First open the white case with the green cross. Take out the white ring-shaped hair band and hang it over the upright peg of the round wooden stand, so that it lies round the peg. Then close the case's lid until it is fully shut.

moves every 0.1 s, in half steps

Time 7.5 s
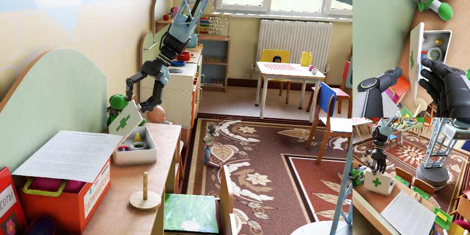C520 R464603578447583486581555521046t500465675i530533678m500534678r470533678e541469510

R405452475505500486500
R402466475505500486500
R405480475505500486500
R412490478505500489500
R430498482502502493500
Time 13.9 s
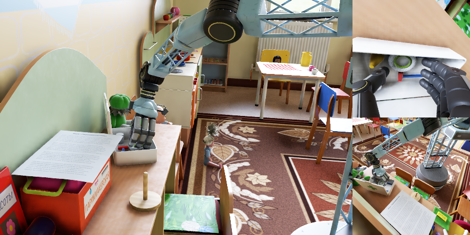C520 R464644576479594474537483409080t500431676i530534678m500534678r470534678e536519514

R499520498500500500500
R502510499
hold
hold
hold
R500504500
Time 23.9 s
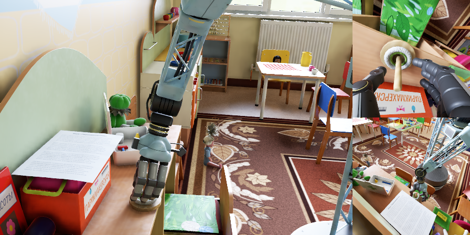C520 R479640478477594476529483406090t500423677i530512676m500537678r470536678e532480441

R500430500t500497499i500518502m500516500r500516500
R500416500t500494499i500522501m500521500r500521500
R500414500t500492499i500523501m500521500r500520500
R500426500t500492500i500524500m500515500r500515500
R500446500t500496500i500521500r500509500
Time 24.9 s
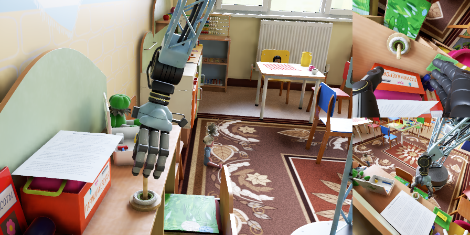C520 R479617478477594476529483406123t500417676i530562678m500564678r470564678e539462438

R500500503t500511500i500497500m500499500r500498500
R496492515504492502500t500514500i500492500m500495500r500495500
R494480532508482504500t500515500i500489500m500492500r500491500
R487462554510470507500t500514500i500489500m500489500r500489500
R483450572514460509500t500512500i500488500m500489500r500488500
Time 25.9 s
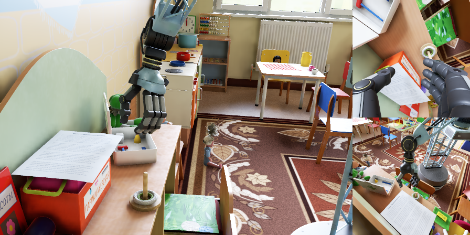C520 R471599508476596484576508436071t500446676i530538678m500540678r470539678e539455450

R456458612519448513500t500511500i500496500m500495500r500495500
R449466617519448513500t500512500m500496500r500497500
R442472620521448512500t500512500
R436480622519450513500t500504499i500497499m500496499r500497499
R431488623519452513500t500512497i500493498m500492498r500492498
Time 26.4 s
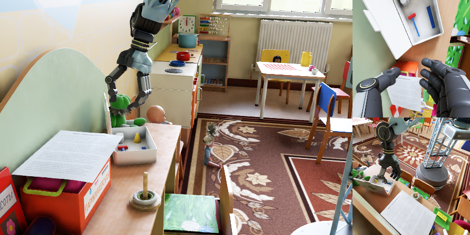C520 R456589540472595489595526483049t500461676i530533678m500533678r470534678e536460469

R428496622517456513500t500502500i500499500m500499500r500499500
R428500618515458511500t500504499i500499500m500499500r500499500
R432502607515462511500t500499501i500503501m500504501r500503501
R442504590513468511500
R457502566510478510500
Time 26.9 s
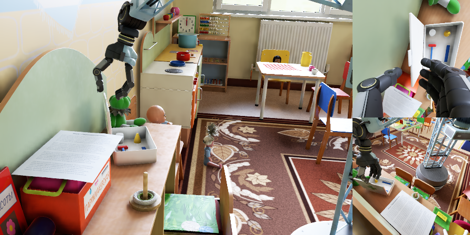C520 R440589567469595491593532519046t500464676i530532678m500533678r470532678e533477492

R470502544506486508500
R485502521504494505500i500501500r500501500
R495502506501498502500
R499502498
hold
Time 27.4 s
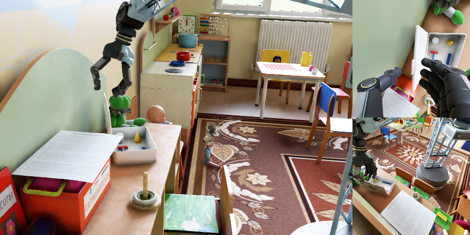C520 R438589571467594491591534524047t500464676i530533678m500533678r470533678e534482498

hold
hold
R500520500
R500542503
R501566504
R506572505
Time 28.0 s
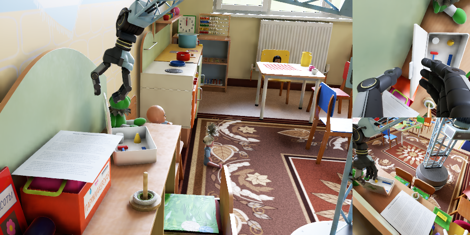C520 R437596571467594491591534524047t500464676i530533678m500533678r470533678e533486500

R529564509500502500500
R555546517500502503500
R581528522499502508500
R592520524497500512500
R595526522495500516500e530434540
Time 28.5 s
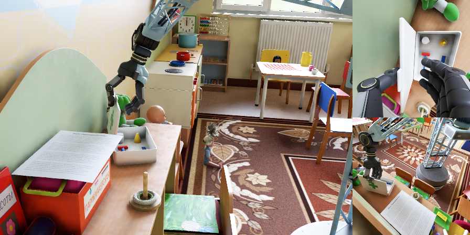C520 R449606575464593491590537523047t500464676i530533678m500533678r470533678e535482502

R590534521496500518500
R581548520495500516500
R569558516497498512500
R557564513496498508500
R548562512
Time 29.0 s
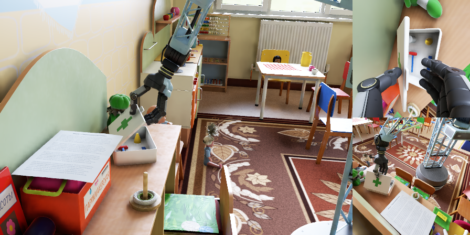C520 R470618580451586488584550522047t500464676i530533678m500533678r470533678e541477515

R536558508
R529556509
R521550505502500496500
R520544503503500490500
R518528504504500482500
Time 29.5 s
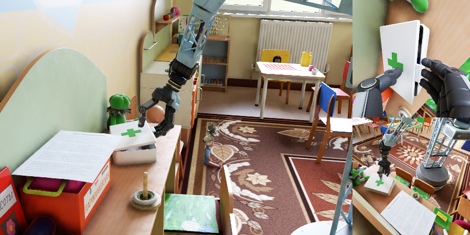C520 R477631582453587488585549522047t500464676i530533678m500534678r470533678e541485519

R522514506507500472500
R526502508510500466500
R525498507511500465500
R518506507510502473500
R510518503505502484500
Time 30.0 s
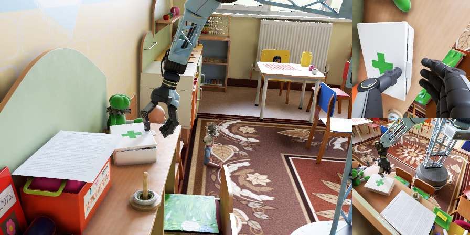C520 R483633584476597494594525524047t500464676i530533678m500534678r470533678e535491508

R506524501503500490500
R506522501501500492500t500501500
R503522500
hold
Rt500503500
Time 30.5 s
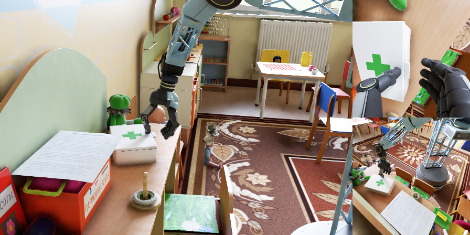C520 R484635584480598495595521525048t500462676i530533678m500534678r470533678e534494507

Rt500504500
hold
R502502499t500499501i500505500m500505500r500505500
R502486499t500494501i500508500m500508500r500508500
R502460499t500489500i500511500m500511500r500511500
R502432499501500502500t500487500i500512500m500512500r500512500
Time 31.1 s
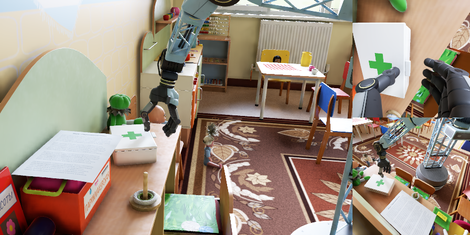C520 R484630584481598495595520524062t500457676i530542678m500542678r470542678e534492505

R508418501499500508500t500487500i500512500m500511500r500512500
R514416502495500516500t500492500m500508500r500508500e529402519
R515424504494500519500e534408530
R512442503495500516500e531428525
R507466500495500511500e519458513
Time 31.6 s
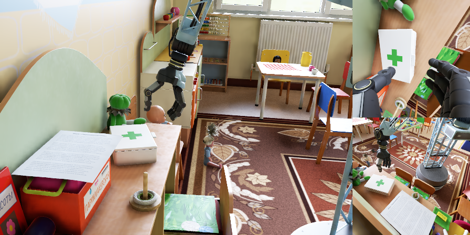C520 R487613585469595493592532523081t500447676i530551678m500551678r470551678e539472508

R503486500
hold
hold
R500504500
hold
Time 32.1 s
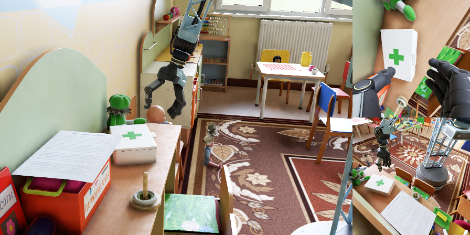C520 R487611584467594492591534523081t500447676i530551678m500551678r470551678e540470509

hold
hold
hold
hold
hold
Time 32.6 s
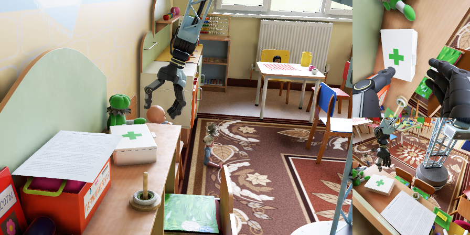C520 R487611584467594492591534523081t500447676i530551678m500551678r470551678e540470509

done
